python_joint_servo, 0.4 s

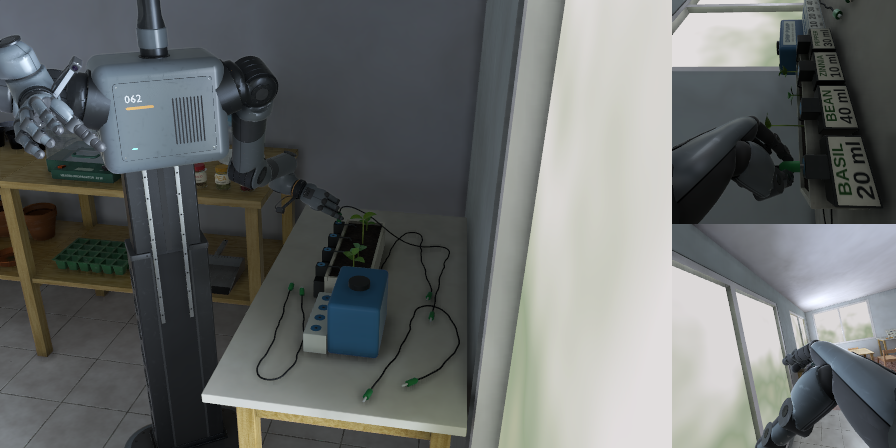R joints -52 100 77 139 -136 46 -56, 506 -210 671, 72 51 -47, 69 -58 44, 96, tips 17 -13 122, 29 106 123, 6 107 125, -18 107 121. L joints -21 -1 128 65 90 -96 -157, -167 556 120, 22 81 -55, -95 4 -32, 0, tips 15 -37 122, 25 -59 125, 6 -45 64, -14 -42 56. Torso joints 883. Base. Camera 1576 -242 997, -82 37 -43, 41 91 1
right.servo_j([-0.915, 1.745, 1.341, 2.418, -2.375, 0.802, -0.972])
right.gripper.move(0.096)
right.move_thumb(0.017, -0.013, 0.122)
right.move_index(0.029, 0.106, 0.123)
right.move_middle(0.006, 0.107, 0.125)
right.move_ring(-0.018, 0.107, 0.121)
left.servo_j([-0.373, -0.024, 2.227, 1.131, 1.578, -1.684, -2.741])
left.gripper.move(0.000)
left.move_thumb(0.015, -0.037, 0.122)
left.move_index(0.025, -0.059, 0.125)
left.move_middle(0.006, -0.045, 0.064)
left.move_ring(-0.014, -0.042, 0.056)
torso.move(0.883)
base.move(0.000, 0.000, 0.000)

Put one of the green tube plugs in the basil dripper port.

right.servo_j([-0.915, 1.745, 1.342, 2.417, -2.373, 0.801, -0.973])
left.servo_j([-0.404, 0.011, 2.199, 1.037, 1.578, -1.666, -2.786])
left.move_thumb(0.020, -0.063, 0.110)
left.move_index(0.022, -0.027, 0.108)
left.move_ring(-0.013, -0.042, 0.056)
torso.move(0.882)
